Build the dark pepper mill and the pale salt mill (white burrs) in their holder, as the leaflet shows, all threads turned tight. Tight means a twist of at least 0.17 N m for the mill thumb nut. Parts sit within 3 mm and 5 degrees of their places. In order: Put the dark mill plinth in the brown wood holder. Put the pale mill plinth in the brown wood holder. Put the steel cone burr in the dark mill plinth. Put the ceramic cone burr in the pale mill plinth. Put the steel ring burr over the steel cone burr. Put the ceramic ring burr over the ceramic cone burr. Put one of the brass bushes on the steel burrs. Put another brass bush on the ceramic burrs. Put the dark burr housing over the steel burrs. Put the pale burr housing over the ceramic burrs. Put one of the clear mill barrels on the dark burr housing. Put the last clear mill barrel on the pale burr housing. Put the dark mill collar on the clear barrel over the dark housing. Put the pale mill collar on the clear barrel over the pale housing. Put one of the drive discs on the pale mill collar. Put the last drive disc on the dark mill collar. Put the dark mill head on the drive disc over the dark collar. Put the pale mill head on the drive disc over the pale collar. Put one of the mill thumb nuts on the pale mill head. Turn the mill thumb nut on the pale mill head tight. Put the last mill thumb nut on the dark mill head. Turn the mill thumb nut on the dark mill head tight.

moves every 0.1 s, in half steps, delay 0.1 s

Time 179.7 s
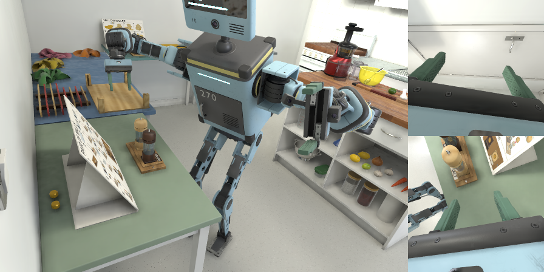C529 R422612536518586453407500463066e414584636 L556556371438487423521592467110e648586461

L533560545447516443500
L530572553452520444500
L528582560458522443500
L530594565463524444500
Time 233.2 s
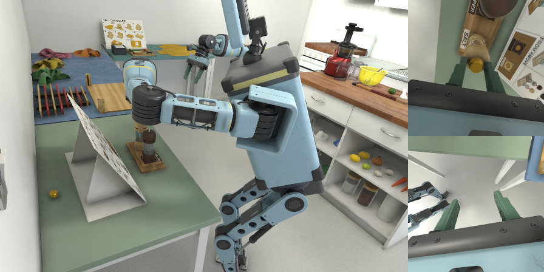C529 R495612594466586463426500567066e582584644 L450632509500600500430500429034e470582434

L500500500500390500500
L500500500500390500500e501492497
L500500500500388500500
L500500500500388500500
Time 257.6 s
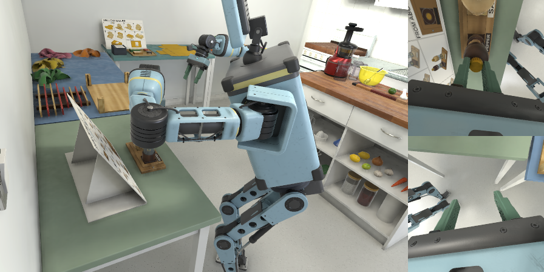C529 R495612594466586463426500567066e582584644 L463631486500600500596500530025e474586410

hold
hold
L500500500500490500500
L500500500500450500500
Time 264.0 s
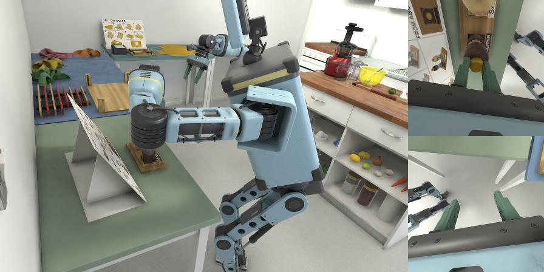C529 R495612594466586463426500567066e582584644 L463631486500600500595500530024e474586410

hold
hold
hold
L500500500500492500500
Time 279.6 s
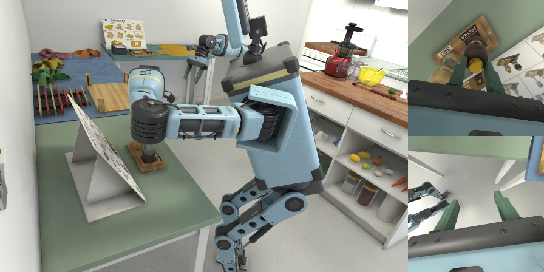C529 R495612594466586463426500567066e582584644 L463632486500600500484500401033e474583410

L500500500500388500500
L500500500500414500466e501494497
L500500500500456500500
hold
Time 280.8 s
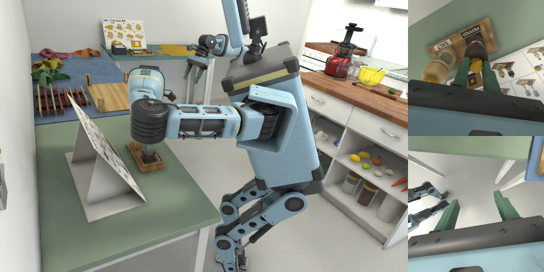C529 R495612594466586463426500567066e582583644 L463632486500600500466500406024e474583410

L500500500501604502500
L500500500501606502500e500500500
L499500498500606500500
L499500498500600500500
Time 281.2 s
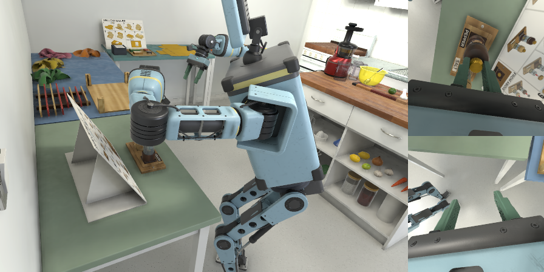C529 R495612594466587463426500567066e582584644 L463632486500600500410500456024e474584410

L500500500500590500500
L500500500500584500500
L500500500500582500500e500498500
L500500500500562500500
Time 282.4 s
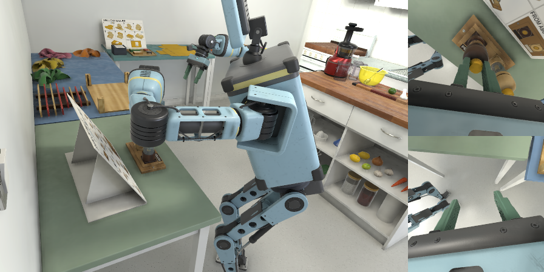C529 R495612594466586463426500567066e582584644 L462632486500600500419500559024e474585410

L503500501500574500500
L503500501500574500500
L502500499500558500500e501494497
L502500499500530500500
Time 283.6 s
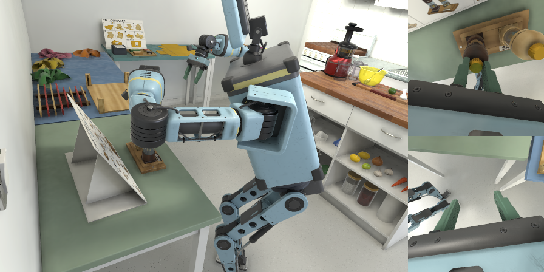C529 R495612594466586463426500567066e582584644 L463632486500600500513500599024e474586410

L499500498500572500500
L499500498500574500500
L499500498500574500500
L500502500500574500500e500496500
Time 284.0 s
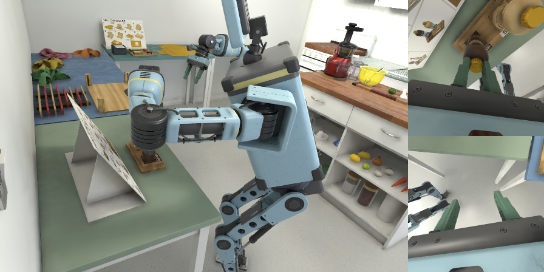C529 R495612594466586463426500567066e582584644 L462632486500600500561500579025e474587410

L500502500500574500500
L500500500500572500500
L500500500500566500500
L500500500500544500500
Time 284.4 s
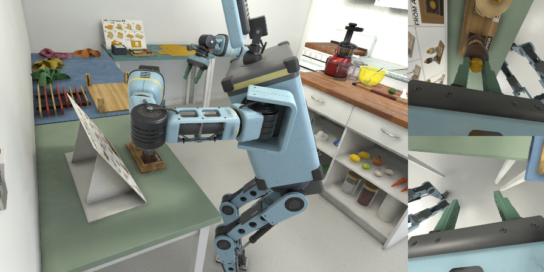C529 R495612594466586463426500567066e582584644 L463632486500600500592500539024e474587410

hold
hold
hold
L500502500500498500506
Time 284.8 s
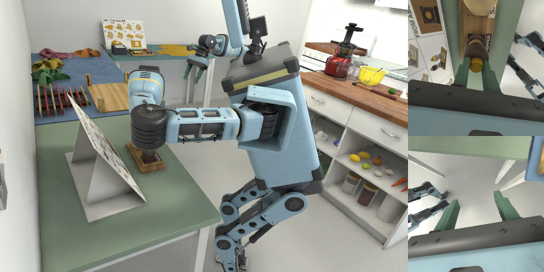C529 R495612594466586463426500567066e582584644 L463632486500600500595500532024e474587410

L500502500500494500500
L500502500500492500500
L500502500500490500518
hold
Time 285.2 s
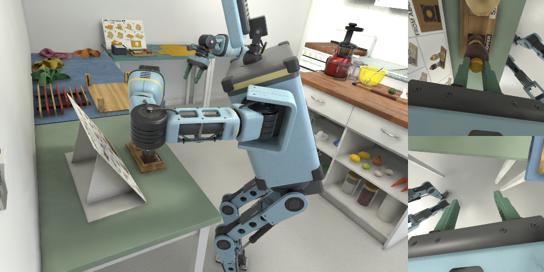C529 R495612594466586463426500567066e582584644 L462632486500600500593500537038e474587410

L500502500
hold
hold
hold
L500474496500500500528
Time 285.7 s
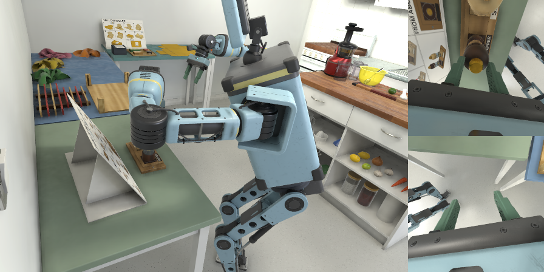C529 R495612594466586463426500567066e582584644 L463632486500600500593500538042e474587410

L502448488
L502434478
L506434465
L506434450e519466460
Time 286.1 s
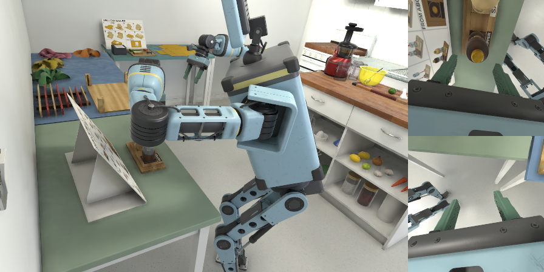C529 R495612594466586463426500567066e582584644 L463622483500600500593500538070e476582407

L507440437e526470447
L509446425e531478443
L508452422e536484438
L507464435
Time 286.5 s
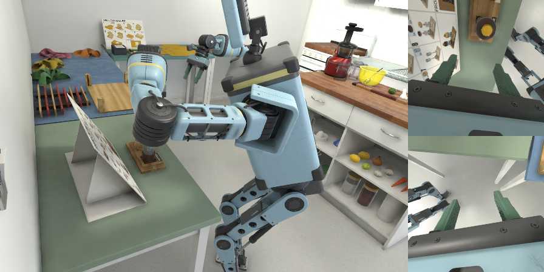C529 R495612594466586463426500567066e582583644 L464609469500600500593500538070e482576394

L505476453
L504490477
L500496494
L500500500500500500500
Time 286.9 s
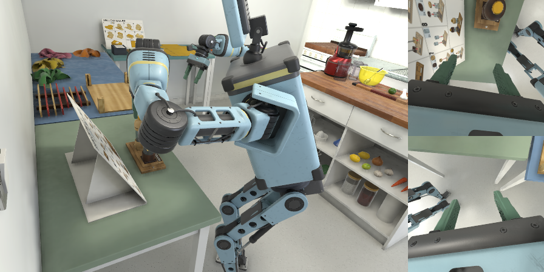C529 R495612594466587463426500567066e582583644 L465605460500600500593500538070e485576390

hold
hold
hold
hold
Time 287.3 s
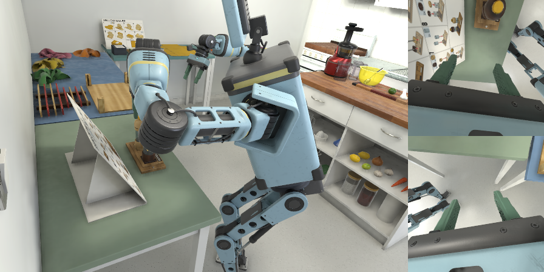C529 R495612594466586463426500567066e582583644 L465605460500600500593500538070e485576390

hold
hold
hold
hold
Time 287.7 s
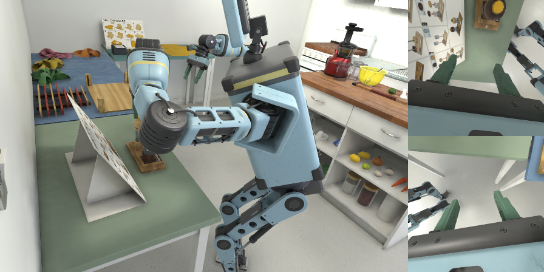C529 R495612594466586463426500567066e582583644 L465605460500600500593500538070e485576390

hold
hold
hold
hold
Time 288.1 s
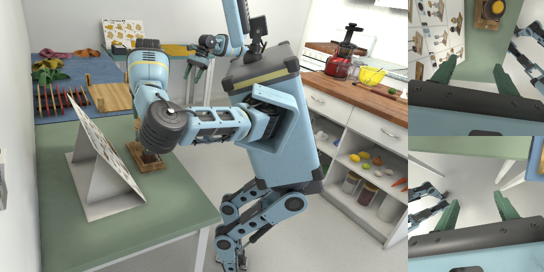C529 R495612594466586463426500567066e582583644 L465605460500600500593500538070e485576390

done
